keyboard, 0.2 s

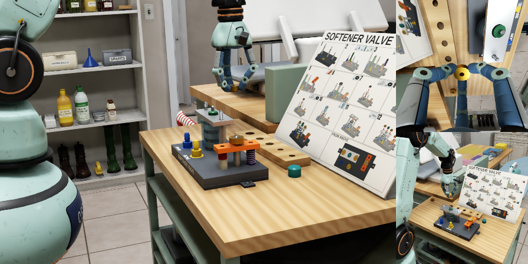R 74 186 1084, 0 100 1, -96 0 29, 23, tips 0 -19 146, 17 10 145, -17 10 146. Base. Camera 340, -1 26 96, 100 5 0

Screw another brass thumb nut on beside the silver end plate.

> a13 f1 s47 q2 x15 index 1 -1 1 middle -1 -1 0
